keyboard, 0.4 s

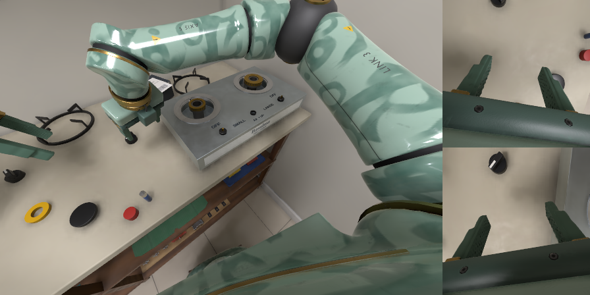R -216 292 292, -31 92 24, 61 0 79, 78. L -397 259 205, 33 91 24, 61 -2 -79, 66. Base. Camera 408, 0 80 60, 100 0 0

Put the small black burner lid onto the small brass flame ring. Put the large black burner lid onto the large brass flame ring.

R> a55 f28 s46
